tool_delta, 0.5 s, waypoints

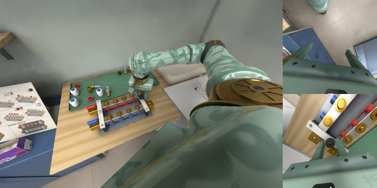R 1 419 336, 2 100 0, -97 2 24, 37. L -446 287 -273, -1 100 0, -31 0 -95, 110. Base. Head -42 50. Camera 1410, 0 77 64, 100 0 0

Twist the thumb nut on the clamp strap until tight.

R501500500500500392500 L500500500 B500500500
